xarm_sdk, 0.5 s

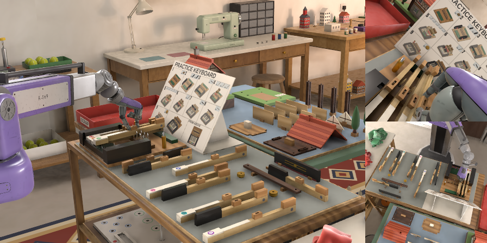R 609 436 90, 4 -4 -100, 99 13 3, 4, tips 15 31 122, 15 67 123, 7 32 70, -8 28 65, -17 31 56. Base. Camera -21 -1326 714, 41 86 -31, 90 -44 -4
arm.set_servo_cartesian([609.3, 435.6, 90.0, 178.3, 2.5, 97.1])
arm.set_gripper_position(33)
arm.move_thumb(15.4, 31.0, 122.1)
arm.move_index(15.1, 67.0, 122.8)
arm.move_middle(6.8, 32.1, 69.7)
arm.move_ring(-8.0, 28.4, 64.6)
arm.move_little(-16.8, 31.3, 56.3)
base.move(0.0, 0.0, 0.0)

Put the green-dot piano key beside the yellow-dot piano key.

arm.set_servo_cartesian([609.1, 435.5, 77.6, 178.3, 2.6, 96.7])
arm.set_gripper_position(0)
arm.move_thumb(16.2, 43.0, 118.5)
arm.move_index(17.2, 54.1, 119.9)
arm.move_middle(6.8, 32.2, 69.6)
arm.move_ring(-8.1, 28.5, 62.9)
arm.move_little(-16.4, 31.2, 57.1)
base.move(-0.2, 0.2, 0.0)
